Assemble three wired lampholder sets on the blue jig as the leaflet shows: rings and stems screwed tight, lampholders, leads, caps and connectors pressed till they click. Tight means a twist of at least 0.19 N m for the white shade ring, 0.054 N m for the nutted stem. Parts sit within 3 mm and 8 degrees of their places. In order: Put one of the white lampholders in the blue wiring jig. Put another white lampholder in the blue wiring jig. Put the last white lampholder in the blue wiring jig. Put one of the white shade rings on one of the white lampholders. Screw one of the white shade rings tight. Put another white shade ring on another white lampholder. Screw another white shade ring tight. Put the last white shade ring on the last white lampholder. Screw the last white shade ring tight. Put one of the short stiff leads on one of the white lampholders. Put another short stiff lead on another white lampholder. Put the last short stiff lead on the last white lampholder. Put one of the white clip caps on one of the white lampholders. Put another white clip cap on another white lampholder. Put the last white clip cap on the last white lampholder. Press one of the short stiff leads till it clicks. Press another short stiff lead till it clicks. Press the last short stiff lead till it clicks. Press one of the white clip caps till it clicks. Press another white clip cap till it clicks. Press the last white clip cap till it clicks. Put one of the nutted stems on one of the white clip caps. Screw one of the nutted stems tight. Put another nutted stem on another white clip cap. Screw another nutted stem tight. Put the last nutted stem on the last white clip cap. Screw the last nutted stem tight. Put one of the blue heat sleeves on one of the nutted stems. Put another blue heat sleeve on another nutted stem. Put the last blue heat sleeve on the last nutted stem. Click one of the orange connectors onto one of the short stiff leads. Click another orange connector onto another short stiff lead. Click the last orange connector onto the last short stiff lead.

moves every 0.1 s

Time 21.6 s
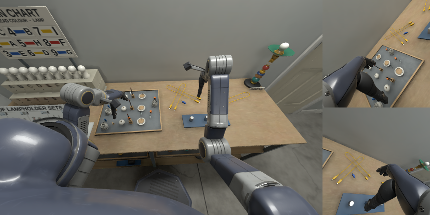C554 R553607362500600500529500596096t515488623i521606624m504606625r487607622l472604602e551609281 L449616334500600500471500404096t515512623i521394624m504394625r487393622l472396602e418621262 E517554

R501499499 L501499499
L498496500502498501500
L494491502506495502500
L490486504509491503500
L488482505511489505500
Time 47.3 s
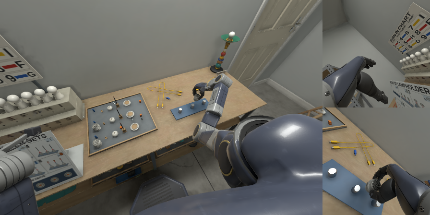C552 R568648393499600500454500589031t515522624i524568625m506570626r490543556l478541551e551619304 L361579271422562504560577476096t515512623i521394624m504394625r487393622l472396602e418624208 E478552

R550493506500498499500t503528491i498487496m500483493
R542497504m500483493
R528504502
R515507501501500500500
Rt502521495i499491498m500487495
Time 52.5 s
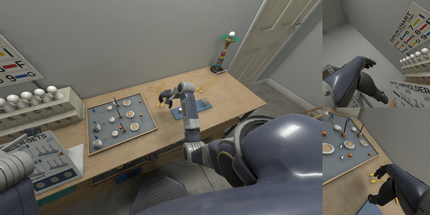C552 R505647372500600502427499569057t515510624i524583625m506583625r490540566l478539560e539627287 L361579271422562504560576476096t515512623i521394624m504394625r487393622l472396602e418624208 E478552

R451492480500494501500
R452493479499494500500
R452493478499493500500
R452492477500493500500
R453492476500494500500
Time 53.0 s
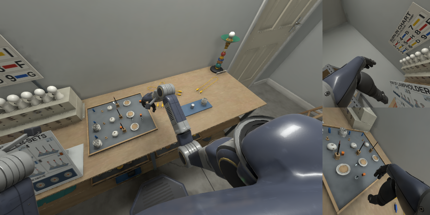C552 R479643360500600501419499559057t515510624i524583625m506583625r490540566l478539560e534627286 L361579271422562504560576476096t515512623i521394624m504394625r487393622l472396602e418624208 E478552

R454492475500494501500
R455493473500494501500
R455493472500494500500
R455492472500494500500
R456492472500494500500
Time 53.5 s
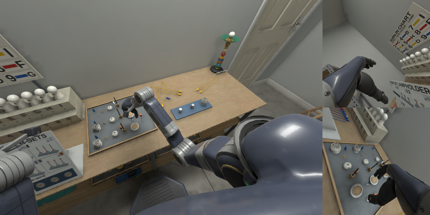C552 R454640345500600501413500550057t515510624i524583625m506583625r490540566l478539560e527625287 L361579271422562504560576476096t515512623i521394624m504394625r487393622l472396602e418624208 E478552

R456492471500494500500
R457493470500494501500
R457493469500494501500
R457492469500494500500
R457492470499494500500
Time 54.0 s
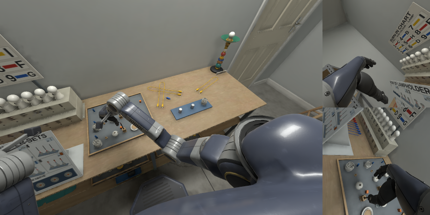C552 R429636329501600500408500540057t515510624i524583625m506583625r490540566l478539560e517621289 L361579271422562504560576476096t515512623i521394624m504394625r487393622l472396602e418624209 E478552

R458492470499494501500
R458493470500494501500
R458496470500494500500
R463510473500495501500
R471526478500496501500
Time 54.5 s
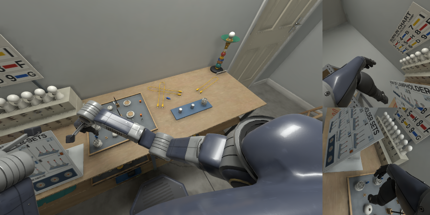C552 R407638313501600500405501530057t515510624i524583625m506583625r490540566l478539560e504613289 L362579271422562504560576476096t515512623i521394624m504394625r487393622l472396602e419624209 E478552

R484539487500497501500
R495543495
R501539499
R502529500
R502515500
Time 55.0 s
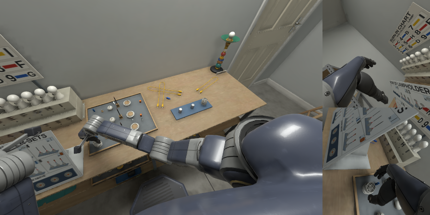C552 R404656311500600499404500528057t515510624i524583625m506583625r490540566l478539560e504614286 L362579271422562504560576476096t515512623i521394624m504394625r487393622l472396602e419624209 E478552

hold
R502500500
hold
hold
hold
R502499500
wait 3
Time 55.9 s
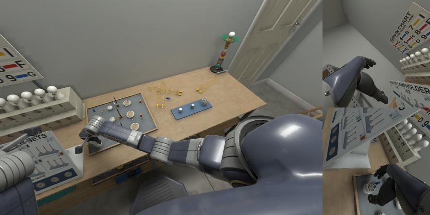C552 R405657311500600500404500528057t515510624i524583625m506583625r490540566l478539560e505615286 L362579271422562504560576476096t515512623i521394624m504394625r487393622l472396602e419624209 E478552

R502508500
R502516500501500500500
R502518500
R501515500
R501509499500500500500
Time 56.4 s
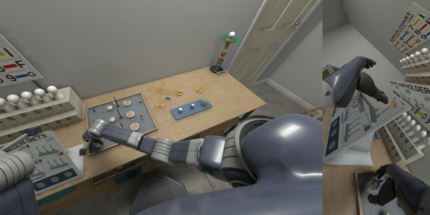C552 R405664312500600500404500528057t515510624i524583625m506583625r490540566l478539560e506616285 L362579271422562504560576476096t515512623i521394624m504394625r487393622l472396602e419624209 E478552

R501502499
hold
hold
Rt500505500i500495500m500496500
Rt500506500m500495500
Ri500495500m500495500
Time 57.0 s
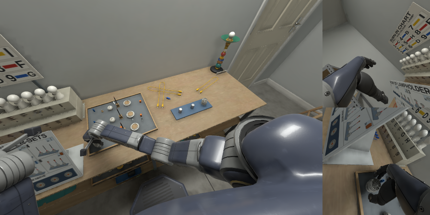C552 R405665312500600500404500528051t515514624i524579625m506580625r490540566l478539560e505616285 L362579271422562504560576476096t515512623i521394624m504394625r487393622l472396602e419624209 E478552

Rt500504500i500495500m500495500
Rt500504500i500495500m500495500
Ri500495500m500495500
Rt500504500i500495500m500495500
Rt500504500i500495500m500495500
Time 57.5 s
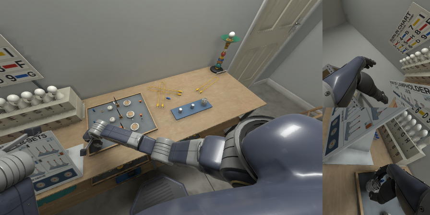C552 R405665312500600500404500528038t515519624i524572625m506572625r490540566l478539560e505616285 L362579271422562504560576476096t515512623i521394624m504394625r487393622l472396602e419624209 E478552

Ri500495500m500495500
Rt500499500i500495500m500495500
Rt500506499i499498499m500497499l501500499
Rt501518496i499494498m500494497r500500497l501500497
Rt503529492i498490497m500490495
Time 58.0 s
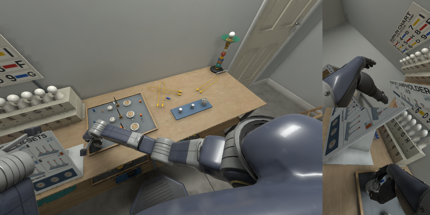C552 R405665312500600500404500528033t515521624i524568625m506569625r490540565l479539559e505616285 L362579271422562504560576476096t515512623i521394624m504394625r487393622l472396602e419624209 E478552

Rt503529492i498488497m500487495r500500497l501500497
R501497499i498486497m499485495r500500497l501500497
R501484499i498486496r500500497
R501469500r500500497l500500498
R501456500m500486495r500500497l500500498
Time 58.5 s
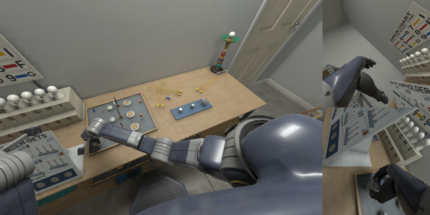C552 R405658312500600500404500528030t515523624i524568625m505568625r490540561l479539555e505615286 L362579271422562504560576476096t515512623i521394624m504394625r487393622l472396602e419624209 E478552

R501449500
R501446500t502528491r500501497l500501498
R503446501
R511450506500501499500
R521458513500502499500r499501499l500501499e498495506
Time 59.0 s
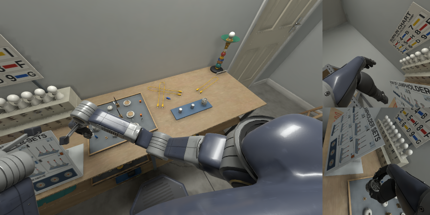C552 R407631313500600501404500529030t515523624i524568625m505568625r491541557l479540552e501610289 L362579271422562504560576476096t515512623i521394624m504394625r487393622l472396602e419624209 E478552

R533476521500503500500
R542495526500504500500
R546505529500505500500r500502499l500501499
R545507530499505500500
R545508529499504499500
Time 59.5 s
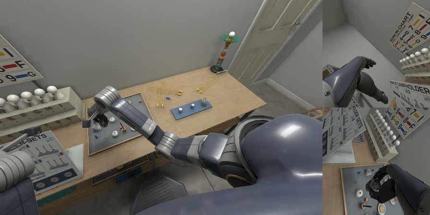C552 R427626327499600500407499536030t515523624i524568625m505569625r490543556l478542551e511617291 L362579271422562504560576476096t515512623i521394624m504394625r487393622l472396602e418624209 E478552

R545508529500504499500
R545508529500505500500
R545508528500505500500
R546507527500504500500
R547507527500504499500
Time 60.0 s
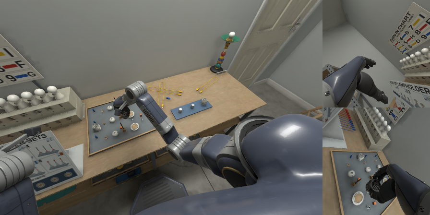C552 R451631343500600500410500544030t515523624i524568625m505569625r490543556l478542551e523622291 L361579271422562504560576476096t515512623i521394624m504394625r487393622l472396602e418624208 E478552

R547508526500505499500t501527491
R547508524500505500500
R548507524500504500500
R549507523500504500500
R549508521500505500500
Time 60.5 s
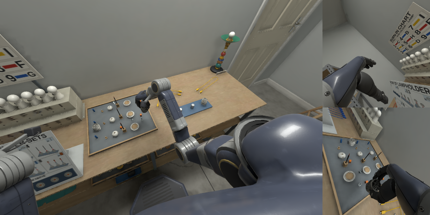C552 R477635357500600500414500551030t514523624i524568625m505569625r490543556l478542551e532625290 L361579271422562504560576476096t515512623i521394624m504394625r487393622l472396602e418624208 E478552

R550508520500505499500
R550507519500504499500
R550507518500504500500
R551508517500505500500
R551508516500505500500
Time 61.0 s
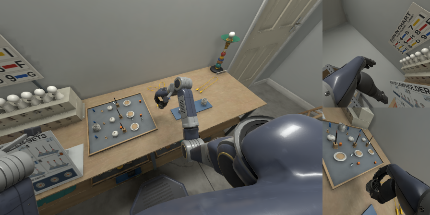C552 R504640368500600500419500558030t514523624i524568625m505569625r490543556l478542551e538626290 L361579271422562504560576476096t515512623i521394624m504394625r487393622l472396602e418624208 E478552

R551507515500505499500
R551507514501505499500
R551507513501504500500
R552507513500504500500
R552507513500505500500
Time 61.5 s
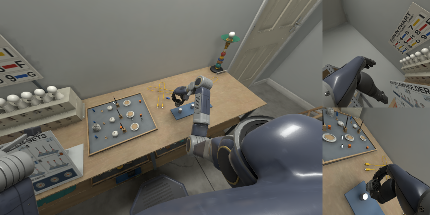C552 R532644377500600500424500565030t514523624i524568625m505569625r490543556l478542551e543625294 L361579271422562504560576476096t515512623i521394624m504394625r487393622l472396602e418624208 E478552

R551507513500505500500
R549507512500504499500
R546506511500504499500
R538505509501503500500
R527503507501503500500
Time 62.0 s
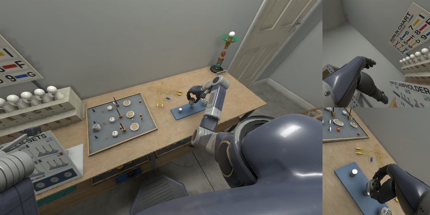C552 R557648383500600500429500571030t514523624i524568625m505569625r490543556l478542551e550621301 L361579271422562504560577476096t515512623i521394624m504394625r487393622l472396602e418624208 E478552

R514501503
hold
hold
hold
hold
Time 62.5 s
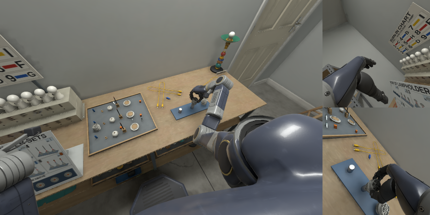C552 R560649385500600500430500572030t514523624i524568625m505569625r490543556l478542551e552620302 L361579271422562504560576476096t515512623i521394624m504394625r487393622l472396602e418624208 E478552

hold
R499500499
hold
hold
hold
R499508499501500500500
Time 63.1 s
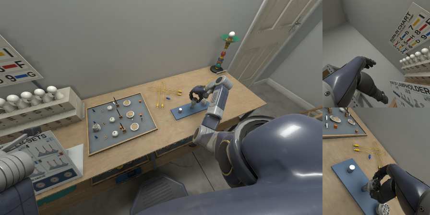C552 R560649385500600501430500572030t514523624i524568625m505569625r490543556l478542551e551620302 L361579271422562504560576476096t515512623i521394624m504394625r487393622l472396602e418624208 E478552

R499517499502500501500
R499519500
R500516500
R500516499
R500516499
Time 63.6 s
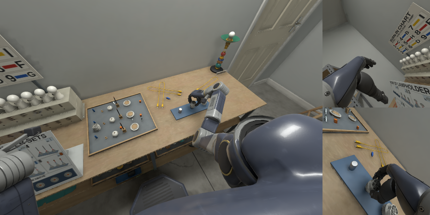C552 R559659385499600502430498572030t514523624i524568625m505569625r490543556l478542551e551622299 L361579271422562504560576476096t515512623i521394624m504394625r487393622l472396602e418624208 E478552

R500514499
R500514498
R500516498
R500518498
R501517498t504528492
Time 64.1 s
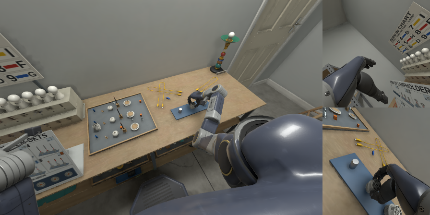C552 R559662386499600503431497572031t514521624i523567624m506568624r490543556l478542551e551623300 L361579272422562504560576476096t515512623i521394624m504394625r487393622l472396602e419624210 E478552

hold
hold
R501510498t502522495i499491498m500491497
R501506498t501508499i500497500m500497500
R501504498t500499500i500501500m500501500
R501502498t500498500i500502500m500502500
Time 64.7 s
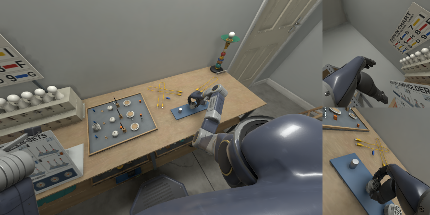C552 R559662386500600503430498572032t514520624i524568625m506568624r490543556l478542551e551622299 L361579271422562504560576476096t515512623i521394624m504394625r487393622l472396602e418624209 E478552

R501500498t500497500i500503500m500503500
R500497498t500496500i500504500m500504501
R500485498t500489500i500513500m500513501r500498504l500498504
R500471498t501492500m500513501r500499504l500499503
R500461499t501495500m500509500r500498507l501498506
